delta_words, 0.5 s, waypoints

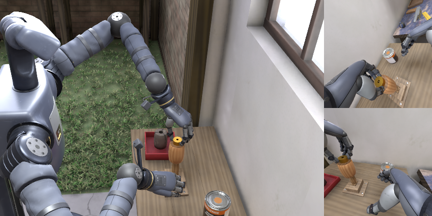R 47 949 918, 0 82 57, 100 0 0, 85, tips 15 -3 125, 21 96 125, 4 96 125, -12 97 122, -28 97 106. L 93 887 1071, -1 100 0, -89 -1 47, 25, tips 14 -27 124, 21 -67 126, 4 -66 125, -12 -61 122, -27 -63 110. Base. Camera 1117, 2 57 82, 100 -4 0

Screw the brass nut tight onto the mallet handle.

R right 0 close 1t500499500i500501500m500500500r500500500l500501500 L right 1 up 1 away 1 cw 40 close 15t501488497i500508498m500502499r500499500l500500500 B500500500
